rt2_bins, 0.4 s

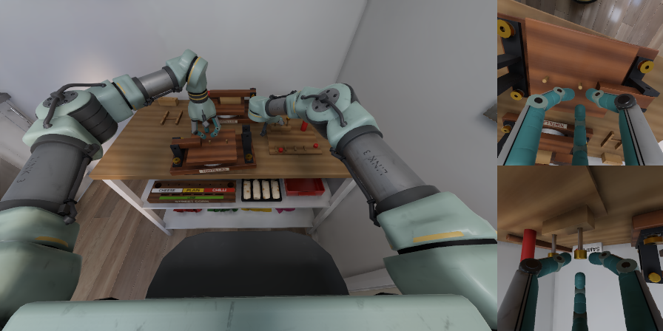R 792 -144 98, 71 -41 -57, 68 60 41, 32, tips 0 -24 146, 21 12 146, -21 12 146. L 620 153 132, 6 2 -100, -73 68 -3, 22, tips 0 19 146, 16 -9 146, -17 -10 147. Base. Camera 105 0 552, 64 -1 -77, -1 -100 0

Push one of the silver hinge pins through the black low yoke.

0 128 128 127 128 128 128 199 128 130 128 127 127 128 129 127 128 128 128 128 128 128 128 216 128 128 128 128 128 128 128 128 128 128 128 128
